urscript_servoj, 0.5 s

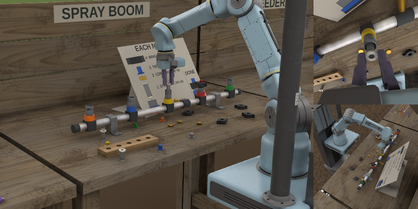R joints 21 36 38 88 -47 78 9, 602 18 968, -2 -3 -100, -16 -99 4, 19. Torso joints 449. Base. Camera -745 1193 1375, 74 -62 -27, -64 -77 1
servoj([0.3718, 0.6349, 0.6627, 1.5303, -0.8288, 1.3643, 0.1649])
rq_move(187)
set_torso([0.449])
set_base([0.000, 0.000, 0.0000])

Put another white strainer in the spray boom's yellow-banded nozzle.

servoj([0.3658, 0.6549, 0.6518, 1.5579, -0.8279, 1.3105, 0.1999])
rq_move(213)
set_base([0.000, 0.000, -0.0004])
